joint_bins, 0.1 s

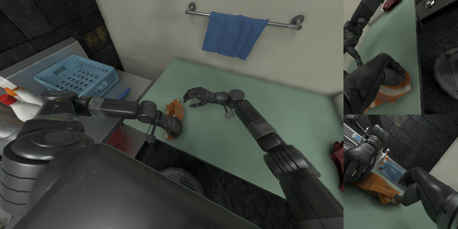R joints 56 9 -61 58 132 -63 -90, 465 129 97, -16 69 -71, -16 69 71, 34, tips 15 22 124, 21 71 126, 4 72 125, -13 72 122, -27 74 109. L joints 43 63 -74 132 52 -46 6, 294 132 19, 1 -1 -100, -44 90 -2, 0, tips 15 -37 125, 23 -52 126, 3 -52 126, -13 -47 122, -27 -49 109. Torso joints 299. Base. Head 26 54. Camera 74 33 578, 49 25 -83, 43 -90 -1

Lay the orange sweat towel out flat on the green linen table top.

128 128 128 128 128 128 128 89 128 128 128 128 128 128 128 128 128 128 128 128 128 128 128 130 129 130 131 131 125 129 0 128 128 128 128 128 128 128 128 128 128 128 128 128 128 128 128 128 128 128 128 128
